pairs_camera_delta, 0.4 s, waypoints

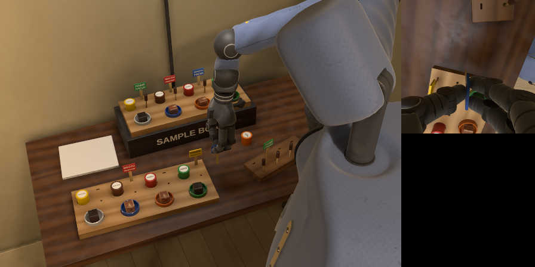R 56 37 1674, -7 80 60, 48 55 -68, 0, tips 0 -13 176, 15 10 178, -15 10 178. Base. Camera 1298, -4 -75 -66

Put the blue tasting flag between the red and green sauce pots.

position x=-166 y=+8 z=+10 rotation rx=-0.8 ry=+5.7 rz=+4.8 thumb thumb_x=+0 thumb_y=+7 thumb_z=-3 index index_x=+0 index_y=-5 index_z=-2 middle middle_x=+0 middle_y=-5 middle_z=-2 | base forward=+0 left=+0 turn_left=+0.0
